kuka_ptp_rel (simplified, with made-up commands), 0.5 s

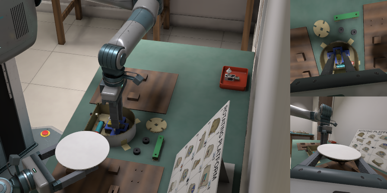R joints 56 59 -75 90 -1 43 -112, 657 -204 97, 31 95 0, 95 -31 0, 114. L joints 91 17 -94 94 -90 86 -79, 604 10 46, 0 0 -100, 41 -91 0, 33. Torso joints 614. Base. Camera 1410 -852 1093, -48 61 -63, 79 61 -2

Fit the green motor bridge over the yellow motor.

R: PTP_REL {A1 0.10, A2 0.00, A3 -0.07, A4 -0.04, A5 -0.12, A6 0.00, A7 0.36}
R: GRIP(111.6)
L: PTP_REL {A1 3.20, A2 -1.09, A3 1.48, A4 -9.47, A5 3.25, A6 2.91, A7 26.31}
L: GRIP(29.1)
